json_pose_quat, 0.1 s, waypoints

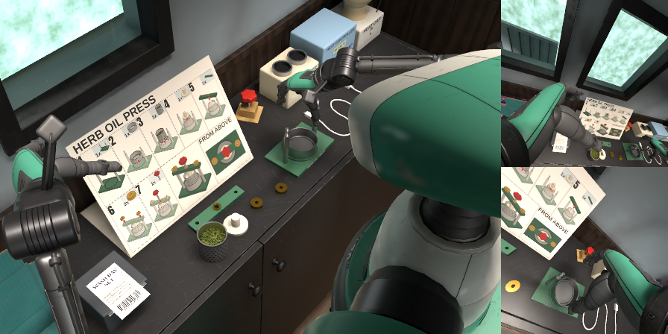R 388 -537 171, 1 -6 -100, 96 -26 2, 93, tips 15 -6 124, 24 100 126, 6 104 125, -10 40 66, -22 39 59. L 494 65 544, 1 -84 -55, -100 -5 6, 96, tips 15 12 123, 21 -106 124, 4 -106 125, -13 -107 122, -28 -104 102. Base. Camera 33 458 1150, 29 -60 -75, -90 -44 0
{"right": {"position": [0.388, -0.537, 0.171], "rotation": [0.026, 0.795, 0.606, -0.017], "gripper": 0.093, "thumb": [0.015, -0.006, 0.124], "index": [0.024, 0.100, 0.126], "middle": [0.006, 0.104, 0.125], "ring": [-0.010, 0.040, 0.066], "little": [-0.022, 0.039, 0.059]}, "left": {"position": [0.494, 0.065, 0.544], "rotation": [0.346, 0.647, -0.596, 0.326], "gripper": 0.096, "thumb": [0.015, 0.012, 0.123], "index": [0.021, -0.106, 0.124], "middle": [0.004, -0.106, 0.125], "ring": [-0.013, -0.107, 0.122], "little": [-0.028, -0.104, 0.102]}, "base": [0.000, 0.000, 0.000]}

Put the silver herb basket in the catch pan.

{"right": {"position": [0.395, -0.460, 0.154], "rotation": [-0.016, 0.828, 0.555, 0.077], "gripper": 0.088, "thumb": [0.015, -0.004, 0.125], "index": [0.024, 0.099, 0.126], "middle": [0.006, 0.101, 0.125], "little": [-0.022, 0.039, 0.060]}}
